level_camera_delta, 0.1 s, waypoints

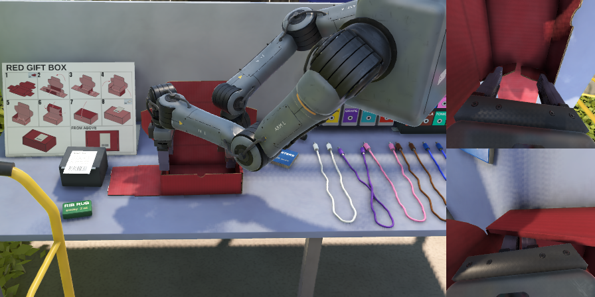R 45 962 1367, -3 93 38, 7 38 -92, 12. L -150 912 1307, 1 100 1, -6 1 -100, 74. Base. Camera 997, 1 56 83, 100 -2 0

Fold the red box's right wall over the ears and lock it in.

R501502479485500499500 L497495499500491500501 B499500500
